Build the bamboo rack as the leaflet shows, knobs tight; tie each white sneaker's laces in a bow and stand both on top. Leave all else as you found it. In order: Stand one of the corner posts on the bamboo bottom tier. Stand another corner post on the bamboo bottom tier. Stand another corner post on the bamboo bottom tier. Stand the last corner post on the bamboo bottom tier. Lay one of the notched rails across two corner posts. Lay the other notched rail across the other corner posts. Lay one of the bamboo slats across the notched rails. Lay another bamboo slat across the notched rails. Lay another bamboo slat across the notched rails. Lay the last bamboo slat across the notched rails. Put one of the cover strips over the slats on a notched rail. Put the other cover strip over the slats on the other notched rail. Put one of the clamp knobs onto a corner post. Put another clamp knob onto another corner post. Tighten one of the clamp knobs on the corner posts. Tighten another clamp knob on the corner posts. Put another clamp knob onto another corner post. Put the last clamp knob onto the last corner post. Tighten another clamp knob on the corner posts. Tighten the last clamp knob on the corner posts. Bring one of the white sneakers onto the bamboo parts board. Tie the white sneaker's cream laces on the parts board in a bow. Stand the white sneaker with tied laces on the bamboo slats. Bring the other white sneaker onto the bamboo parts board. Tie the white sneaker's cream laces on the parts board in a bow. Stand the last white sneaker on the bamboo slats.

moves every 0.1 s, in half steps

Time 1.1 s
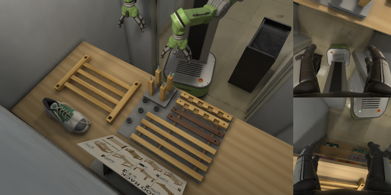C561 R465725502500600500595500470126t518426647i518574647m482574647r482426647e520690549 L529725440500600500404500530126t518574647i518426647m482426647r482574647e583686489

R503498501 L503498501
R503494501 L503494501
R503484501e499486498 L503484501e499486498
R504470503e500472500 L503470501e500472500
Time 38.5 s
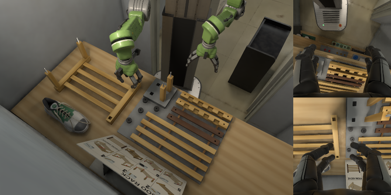C561 R472702385499600501584501446042t518471646i518529647m482529647r482472646e483662458 L561722423500600500596500472126t518574647i518426647m482426647r482574647e602684484

R607500490e525498496
R607500494e526502493
R607502494e527498491
R596502498e525496492
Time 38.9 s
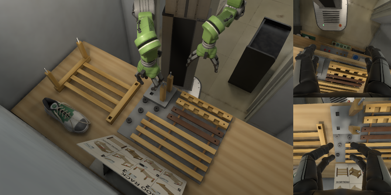C561 R495702383499600501584501446042t518471646i518529647m482529647r482472646e489661456 L561722423500600500596500472126t518574647i518426647m482426647r482574647e602684484

R578502503e520500494
R545500504
R515498503
hold
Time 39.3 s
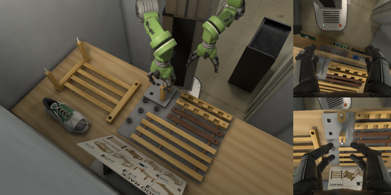C561 R506702383499600501584501446042t518471646i518529647m482529647r482472646e492661455 L561722423500600500596500472126t518574647i518426647m482426647r482574647e602684484

hold
hold
hold
R500518500
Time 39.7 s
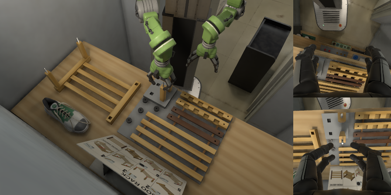C561 R506702383500600500584500446042t518471646i518529647m482529647r482472646e492661455 L561722423500600500596500472126t518574647i518426647m482426647r482574647e602684484

R499538498
R500554500
R498560501
R499564503
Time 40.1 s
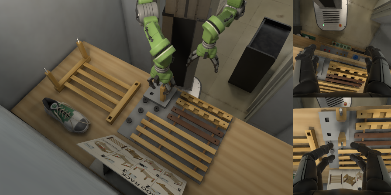C561 R506713382500600501584501446042t518471646i518529647m482529647r482472646e492667455 L561722423500600500596500472126t518574647i518426647m482426647r482574647e602684484

R499564503
R501556502
R501544502
R499524503
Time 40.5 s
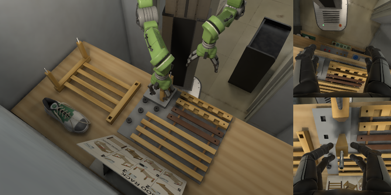C561 R506725382500600501584501446042t518471646i518529647m482529647r482472646e491673456 L561722423500600500596500472126t518574647i518426647m482426647r482574647e602684484

hold
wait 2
R500498500
hold
Rt500505500i500494500m500494500r500505500
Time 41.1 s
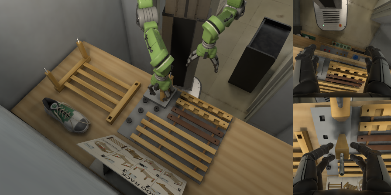C561 R506726382500600500584500446042t518471646i518529647m482529647r482472646e491674457 L561722423500600500596500472126t518574647i518426647m482426647r482574647e602684484

Rt500510500i500489500m500489500r500510500
Rt500511500i500488500m500488500r500511500
Rt500501500i500497499m500497499r500502500
Rt500507498i500489496m500489496r500510497
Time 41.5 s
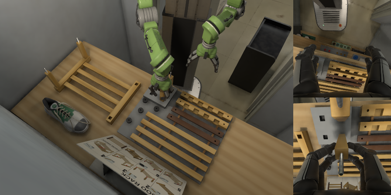C561 R506726382500600500584500446023t518480646i518519647m482518647r482481646e491674457 L561722423500600500596500472126t518574647i518426647m482426647r482574647e602684484

Rt500513495i500481492m500481492r500519493
Rt500518493i500476490m500476490r500524490
Rm500484493r500517493
R499488503t500517493i500477490m500489495
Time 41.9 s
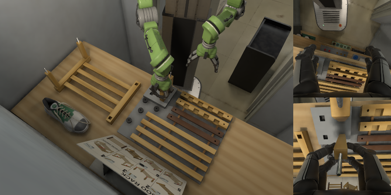C561 R506726382500600500584500446018t518482646i518516645m482505641r482494642e491674457 L561722423500600500596500472126t518574647i518426647m482426647r482574647e602684484

R499466503
R496450505
R487444509
R465454523500500500500
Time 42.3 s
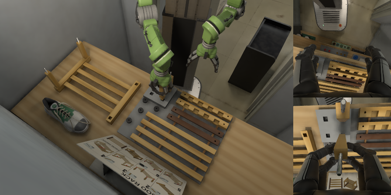C561 R505717383500600500584500446018t518482646i518516645m482505642r482494642e491670457 L561722423500600500596500472126t518574647i518426647m482426647r482574647e602684484

R435472540
R414490533
R407496503e481488507
R413496466e483484468
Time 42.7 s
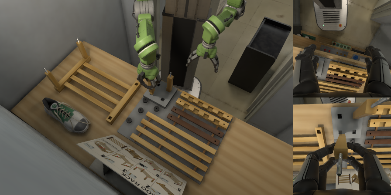C561 R489713388501600500584499446018t518482646i518516645m482505642r482494642e487669463 L561722423500600500596500472126t518574647i518426647m482426647r482574647e602684484

R425498433501498502500e483484437
R436500416e483482419
R441498411
R439496412
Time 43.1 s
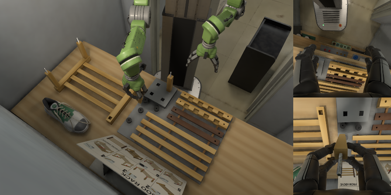C561 R474713372500600501585500447018t518482646i518516645m482505642r482494642e483665447 L561722423500600500596500472126t518574647i518426647m482426647r482574647e602684484

R438496415
R438496415
R440496414
R434498428
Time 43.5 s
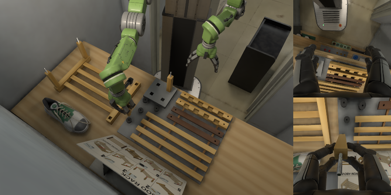C561 R461713354500600501585500447018t518482646i518516645m482505642r482494642e476658429 L561722423500600500596500472126t518574647i518426647m482426647r482574647e602684484

R423504456
R425508489
R438508514
R460506523
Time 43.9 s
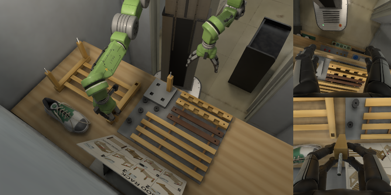C561 R446715350500600501585500447018t518482646i518516645m482505642r482494642e469655424 L561722423500600500596500472126t518574647i518426647m482426647r482574647e602684484

R483502515
hold
hold
hold
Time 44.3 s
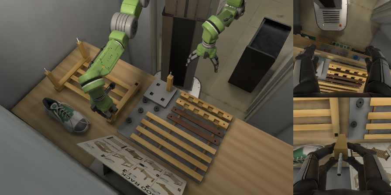C561 R444715352500600500584500447018t518482646i518516645m482505642r482494642e468656425 L561722423500600500596500472126t518574647i518426647m482426647r482574647e602684484

hold
R484506513
R471514522499500503500
R470518525
